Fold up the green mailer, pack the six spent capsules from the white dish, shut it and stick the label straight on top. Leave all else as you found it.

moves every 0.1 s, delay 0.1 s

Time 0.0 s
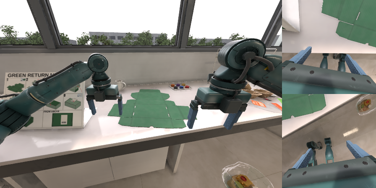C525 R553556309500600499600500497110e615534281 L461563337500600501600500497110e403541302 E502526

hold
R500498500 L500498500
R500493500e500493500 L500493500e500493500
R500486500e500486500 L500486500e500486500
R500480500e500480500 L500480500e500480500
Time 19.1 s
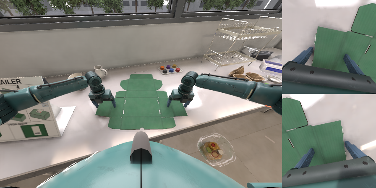C545 R555622344497600501600503500101e609549292 L443621344503600501600497501100e389555292 E500546

R493507500
hold
R493501500
R492490500
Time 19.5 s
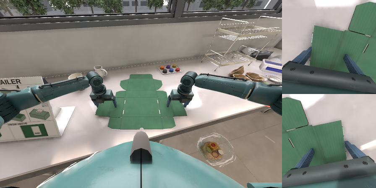C545 R554622344497600500600503500100e609549293 L444621344503600501600497501101e389555292 E500546

R490479500
R485471500
R479473500
R474477500
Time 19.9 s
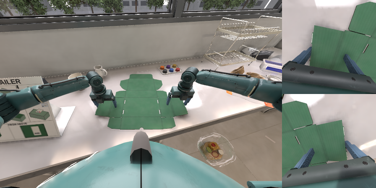C545 R552615343497600500600503500102e609546293 L444621344502600501600498501101e389555292 E500546

R482488500 L504506499
R502505500e504500496 L499501499
R518514501e511501490 L496490499
R519512500 L495477500
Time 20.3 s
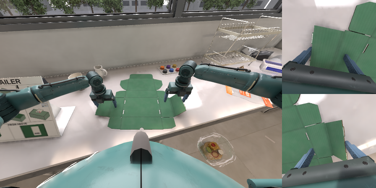C545 R549610343497600500600503500100e608544294 L444621344503600501600497500100e389555291 E500546

R507503510 L503472511
R492496529 L514479529
R479497542 L524493541
R471502544 L530502544e543499532
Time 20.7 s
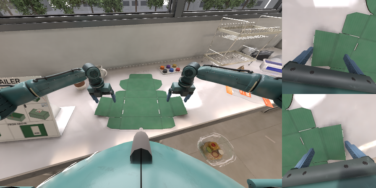C545 R552612348495600500600505500100e607544295 L445611349505600501600495501100e391552294 E500546

R467508540 L534507540
R465512537 L536511537
R472511527 L528512528
R485506513 L514507514
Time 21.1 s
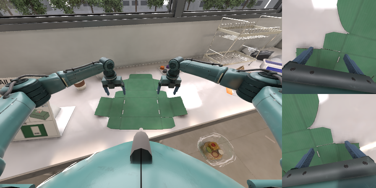C545 R539615365495600499600505500100e587547307 L459613366505600500600495501100e410553306 E500546

L503502503
R500500500
hold
hold
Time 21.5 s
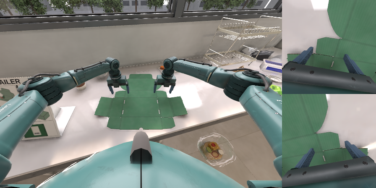C545 R535616368495600500600505500100e582548309 L463615369505600500600495501100e416554309 E500546

hold
L500501500
hold
hold
hold
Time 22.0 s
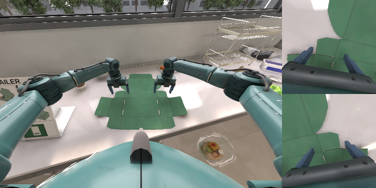C545 R535616368495600500600505500100e582548308 L463615369505600500600495501100e416554308 E500546

R498509500 L499508500
R496517500 L498515501
R496519500 L498518501
R498516500 L500514500
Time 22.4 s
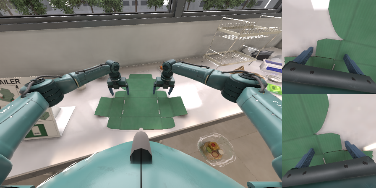C545 R534621368495600500600505500100e581550309 L462619369505600500600495501100e416555308 E500546

R497509500 L504509499
R494508500 L507509499
R491507500 L510509499
R488507500 L513508499
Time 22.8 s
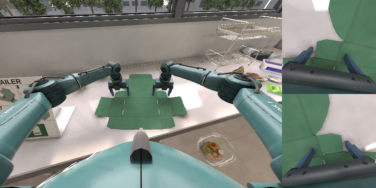C545 R533623369497600500600503500100e579552310 L462621370503600501600497501100e418556309 E500546

R490507500 L512508499
L509506499
L508497499
L509486499
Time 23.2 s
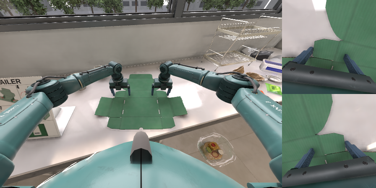C545 R532622369497600500600503500101e578552310 L464620370503600501600497501101e419556309 E500546

L512476500
L517473501e505486505
L522476501e509486506
Re499500500 L522482500
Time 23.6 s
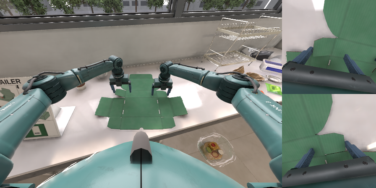C545 R532623369497600500600503500101e578552310 L467611370503600500600497501101e419553310 E500546

L506496500
L488510500
L477523500
L478527501
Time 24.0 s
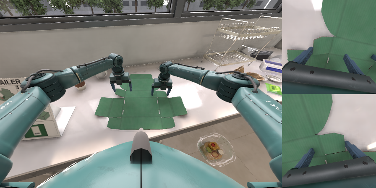C545 R532623369497600500600503500101e577551310 L466611369504600500600496501100e419551311 E500546

L491530501
L505528501
L512518500
R493505499 L511509500
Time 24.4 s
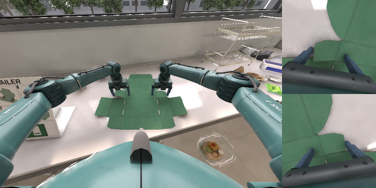C545 R532623369497600500600503500101e577551310 L463621370504600500600496501101e418557309 E500546

R492496499 L511508500
R491485499
R488475500500499502500
R485474501
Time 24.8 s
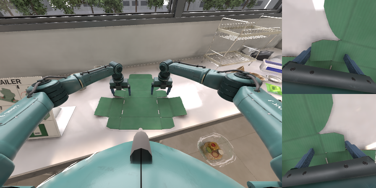C545 R530619369496600500600504500101e578550310 L465621370503600500600497501101e420556309 E500546

R480477500
R480482500500500503500 L507507500500501496500
R495491500500499509500 L505501500500501490500
R515503500499499515500 L502495500499501484500
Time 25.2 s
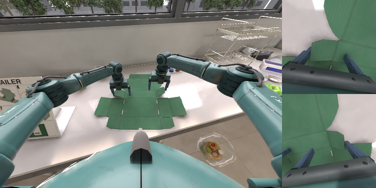C545 R525609369495600501600505500101e576546311 L465621370504600500600496501101e420556309 E500546

R529512501499500519500 L499492500500501480500
R529513501500500519500e536513482 L496491500500501479500
R518516500500500518500 L494492500500501479500
R503515500500500516500 L495493500500500482500
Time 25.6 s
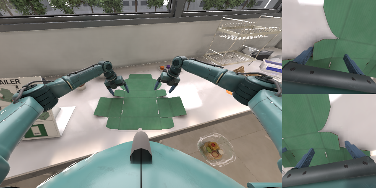C545 R535613368470595500595530501100e589550305 L463616369530595500595470500100e410558305 E500546

R490511500500500510500 L502497500500500489500
R482503501500500504500 L508499500e500499500
R482494500 L513494500500500499500
R487487500500500500492 L513487500500500499492
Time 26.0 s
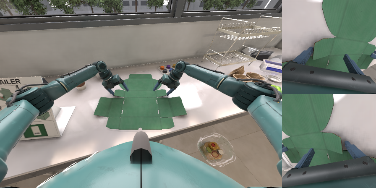C545 R531616368458591500591542501100e591555303 L465614369542591500591458500100e407560303 E500546

R490482500 L511482500
R487482500500500500482 L512481500500500499486
R486486500 L514485500
R484490500500500500485 L516489500500500500484
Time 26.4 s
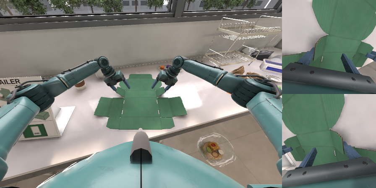C545 R526609368458591500591542501080e590553305 L469607369542591500591458501080e408558304 E500546

R483494499 L518494500
R482499500500500501485 L518499501500500500484
R481504500500500502500 L519504501500500498500
R480509500500500504486 L520508500500500496487
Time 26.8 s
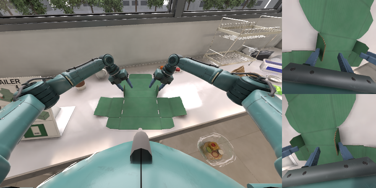C545 R519607368457590500590543501056e586552306 L477605369542591500591458501056e412557306 E500546

R482513500500500505500 L518512499500500495500
R484515500500500505492 L516515500500500495493
R489518500500500504500 L512518500500500496500
R491519500e493508500 L509519500500500497500
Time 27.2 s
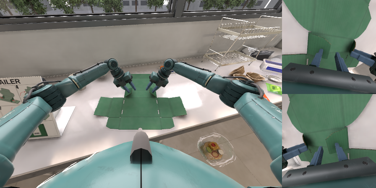C545 R512612368452588500588548501040e582556307 L484611369548588500588452501040e416560307 E500546

R494518500500500501500e493506501 L506518500
R496513501 L504514500
R500500500500500498500 L500501500500500503500
R505490500500500494504 L495491500500500506504
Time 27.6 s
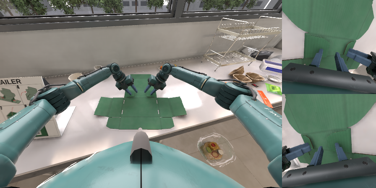C545 R510617369451587500587549501040e579559308 L486615370549587501587451500040e419564307 E500546

R515482500500500488500 L485484500500500511500e494480505
R524480500500500484511 L476481500500500516513
R530487500500500482500 L470487500500500519500
R533494498500500481540 L467494497500500519540
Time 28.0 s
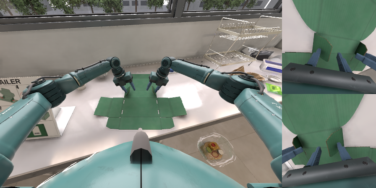C545 R517611368468595500595532501055e580552309 L479609370532595500595468500054e417556308 E500546

R529498481500500483540 L470498480500500516540
R522501463500500486537e526488491 L478500463499500513537
R517503453500500490500e530490488 L484502453499500510500
R514504452500500493500 L487504451499500508500
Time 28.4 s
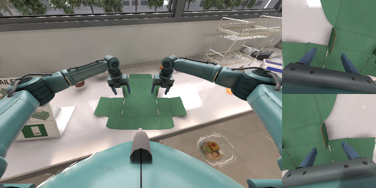C545 R528610358490600500600510501086e587546307 L468609359510599500599490501085e410552307 E500546

R510507451499500496500 L490507451
R507509451 L494508451
R505510451 L495509450e477504483
R505509451 L496509450e478502483
